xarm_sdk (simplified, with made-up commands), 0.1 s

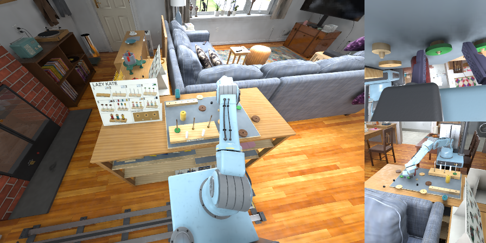R 610 -289 34, -50 -17 -85, 32 -95 0, 55. Base. Head -10 52. Camera 14 171 716, 61 -11 -79, -18 -98 0
arm.set_servo_cartesian([609.8, -288.6, 34.0, 179.8, 32.1, 18.3])
arm.set_gripper_position(650)
base.move(0.0, 0.0, 0.0)
head.move(-10.1, 51.9)

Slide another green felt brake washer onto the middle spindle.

arm.set_servo_cartesian([610.1, -289.6, 34.2, 179.8, 32.1, 18.2])
base.move(0.0, 0.3, 0.0)
